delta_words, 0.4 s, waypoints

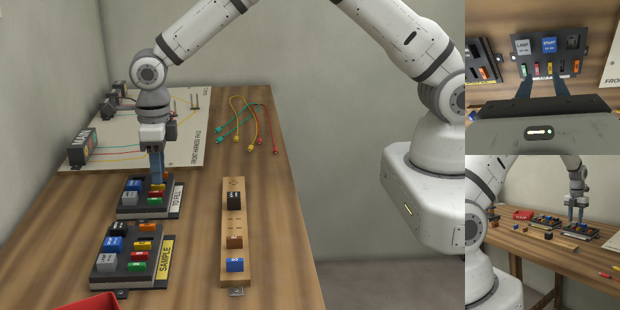R -175 480 999, -2 100 0, -1 0 100, 42. Camera 558, -2 41 91, 100 4 0

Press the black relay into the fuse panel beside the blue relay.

R right 137 down 7 near 42 tipaway 0
